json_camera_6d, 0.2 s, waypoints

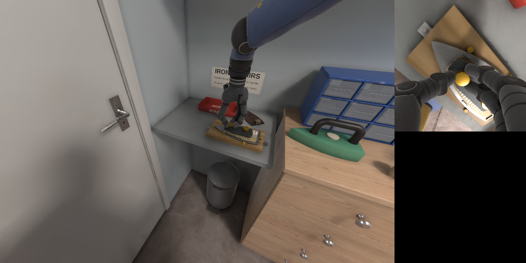R 152 -39 655, 0 79 61, 95 -18 23, 13, tips 0 -18 176, 15 17 178, -15 18 177. Base. Camera 1300, 0 -79 -62
{"arm": {"position": [0.152, -0.039, 0.655], "rotation": [-0.298, -0.584, 0.755, 0.955, -0.185, 0.234], "gripper": 0.013, "thumb": [0.000, -0.018, 0.176], "index": [0.015, 0.017, 0.178], "middle": [-0.015, 0.018, 0.177]}, "base": [0.000, 0.000, 0.000]}

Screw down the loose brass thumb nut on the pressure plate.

{"arm": {"position": [0.151, -0.040, 0.655], "rotation": [0.134, -0.607, 0.784, 0.991, 0.076, -0.111], "gripper": 0.000, "thumb": [0.000, 0.000, 0.167], "index": [0.015, 0.000, 0.171], "middle": [-0.015, 0.003, 0.172]}, "base": [0.000, 0.000, 0.000]}
